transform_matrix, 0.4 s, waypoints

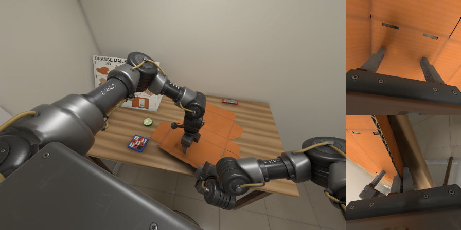R 385 32 38, 54 38 -76, -83 6 -56, 3. L 489 128 15, 0 0 -100, 100 -7 0, 84. Base. Head 27 49. Camera 117 35 686, 58 30 -76, 45 -89 0
right matrix: 0.160 -0.829 0.536 0.385 -0.924 0.065 0.377 0.032 -0.347 -0.556 -0.756 0.038; gripper: 0.003
left matrix: 0.066 0.998 0.001 0.489 0.998 -0.066 0.000 0.128 0.000 0.001 -1.000 0.015; gripper: 0.084
base: 0.000 0.000 0.000
head: 0.469 0.861

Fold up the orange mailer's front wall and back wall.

right matrix: 0.153 -0.839 0.522 0.383 -0.923 0.067 0.378 0.033 -0.352 -0.540 -0.765 0.036; gripper: 0.000
left matrix: 0.068 0.998 0.003 0.500 0.998 -0.068 0.000 0.128 0.000 0.003 -1.000 0.049; gripper: 0.085
